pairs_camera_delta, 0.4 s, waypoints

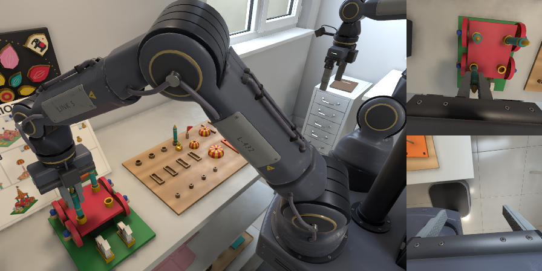R 434 -183 881, -3 82 57, 71 -39 59, 110. L -291 145 588, -3 82 57, 70 -39 59, 13. Base. Camera 600, 3 -82 -57

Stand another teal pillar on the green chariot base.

R: position x=+0 y=+0 z=+0 | L: position x=-1 y=+8 z=+5 grip=-13 | base forward=+0 left=+0 turn_left=+0.0
